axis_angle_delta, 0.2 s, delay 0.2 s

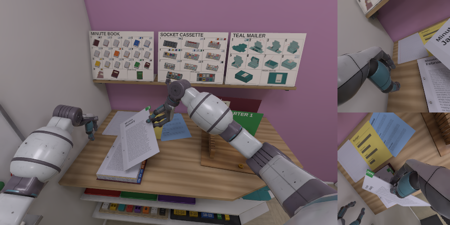R 749 -232 242, 26 84 -47, 7 -50 -86, 0, tips 21 50 153, 34 67 154, 8 68 154. L 896 64 157, 6 -2 -100, -98 20 -6, 52, tips 21 -22 153, 30 -94 154, 6 -94 154. Base. Head -26 34. Camera 126 -39 734, 75 -36 -56, -44 -90 0

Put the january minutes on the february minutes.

right position: 0.1 2.3 -6.7; rotation: 0.78 0.14 -0.61 23.3; thumb: 0.4 2.6 -1.1; index: -0.3 -1.3 -0.6; middle: -0.1 -1.2 -0.6
left position: 0.0 0.0 0.0; rotation: 0.31 0.55 -0.78 0.1; gripper: 5.2; thumb: 0.0 0.0 0.0; index: 0.0 0.0 0.0; middle: 0.0 0.0 0.0
base: 0.0 0.0 0.0
